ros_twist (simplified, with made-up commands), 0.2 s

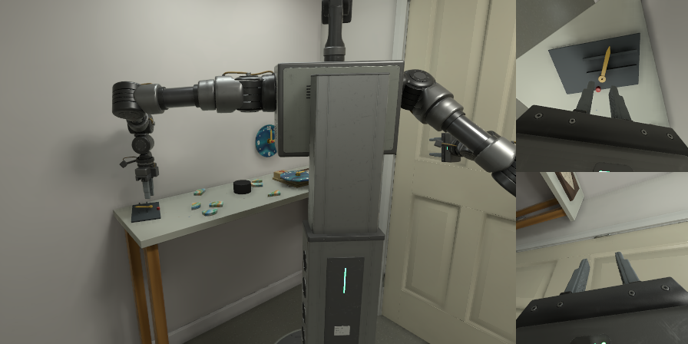R 310 -479 234, 97 16 -17, 17 3 99, 48. L 280 681 73, 0 -1 -100, 100 -8 0, 27. Base. Camera -994 247 504, 96 -1 -26, -1 -100 -2

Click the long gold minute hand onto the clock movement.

right_twist: {linear: {x: 0.000, y: 0.000, z: 0.000}, angular: {x: 0.00, y: 0.00, z: 0.00}}
right_gripper: {position: 0.048}
left_twist: {linear: {x: -0.005, y: 0.007, z: -0.071}, angular: {x: 0.01, y: 0.00, z: 0.05}}
left_gripper: {position: 0.027}
cmd_vel: {linear: {x: 0.000, y: 0.000}, angular: {z: 0.00}}
